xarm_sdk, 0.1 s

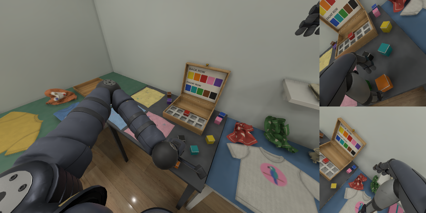R 489 -140 1350, 0 0 -100, 100 0 0, 96, tips 15 -12 123, 21 106 124, 4 106 125, -13 107 122, -28 104 102. L 367 60 880, 0 0 -100, -100 9 0, 51, tips 15 -14 124, 24 -80 125, 6 -80 125, -10 -40 66, -21 -39 60. Base. Head 25 40. Camera 127 36 1373, 69 32 -64, 42 -91 0
right.set_servo_cartesian([489.3, -140.1, 1350.0, -180.0, 0.0, 90.0])
right.set_gripper_position(850)
right.move_thumb(14.9, -12.0, 123.1)
right.move_index(21.1, 105.6, 124.2)
right.move_middle(3.9, 106.3, 125.3)
right.move_ring(-12.6, 106.7, 121.6)
right.move_little(-28.2, 104.3, 102.2)
left.set_servo_cartesian([367.0, 59.5, 880.3, -179.9, 0.0, -95.3])
left.set_gripper_position(453)
left.move_thumb(14.6, -13.9, 124.3)
left.move_index(23.5, -80.2, 125.4)
left.move_middle(6.1, -80.0, 125.2)
left.move_ring(-9.6, -40.0, 66.1)
left.move_little(-21.1, -38.7, 59.7)
base.move(0.0, 0.0, 0.0)
head.move(25.0, 40.0)

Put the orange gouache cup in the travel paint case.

left.set_servo_cartesian([367.3, 58.9, 872.8, -179.9, 0.1, -95.3])
left.set_gripper_position(452)
left.move_thumb(14.7, -13.7, 124.3)
left.move_index(23.5, -80.4, 125.4)
left.move_middle(6.0, -79.3, 125.2)
left.move_little(-20.9, -38.6, 59.7)
